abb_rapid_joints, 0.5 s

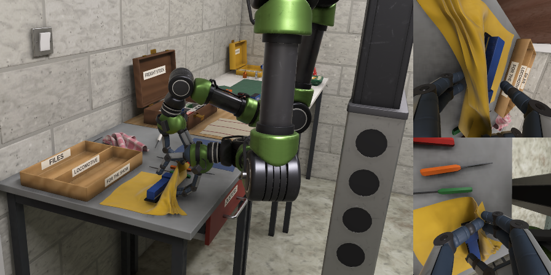R joints -28 0 112 -10 -93 -153, 398 -53 884, -34 0 -94, -94 3 34, 0, tips 0 -5 142, 12 7 144, -12 6 144. L joints -65 -15 98 -86 -79 -84, 397 23 843, 68 17 -71, 69 17 70, 63, tips 0 41 145, 12 -39 147, -12 -40 147. Torso joints 663. Base. Camera -102 1063 1381, 34 -88 -33, -93 -37 5
T_ROB_R: MoveAbsJ [-27.5,-0.4,111.5,-10.2,-93.5,-153.1], vmax, fine, tool0;
T_ROB_R: g_MoveTo 0.0;
T_ROB_R: Set_thumb [0.0,-5.4,141.6];
T_ROB_R: Set_index [11.5,6.7,144.1];
T_ROB_R: Set_middle [-11.5,6.3,144.1];
T_ROB_L: MoveAbsJ [-65.2,-15.1,97.7,-86.1,-78.6,-83.7], vmax, fine, tool0;
T_ROB_L: g_MoveTo 63.4;
T_ROB_L: Set_thumb [0.0,41.0,145.4];
T_ROB_L: Set_index [11.5,-39.5,146.6];
T_ROB_L: Set_middle [-11.5,-39.6,146.5];
Set_torso [663.3];
Set_base [0.0,0.0,0.0];

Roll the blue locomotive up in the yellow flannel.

T_ROB_R: Set_thumb [0.0,0.4,138.8];
T_ROB_R: Set_index [11.5,1.2,142.1];
T_ROB_R: Set_middle [-11.5,0.7,141.9];
T_ROB_L: MoveAbsJ [-63.9,-17.3,99.5,-86.4,-77.4,-83.2], vmax, fine, tool0;
T_ROB_L: g_MoveTo 63.8;
T_ROB_L: Set_thumb [0.0,41.2,145.4];
T_ROB_L: Set_index [11.5,-39.8,146.6];
T_ROB_L: Set_middle [-11.5,-40.0,146.5];
Set_base [0.1,0.0,0.0];
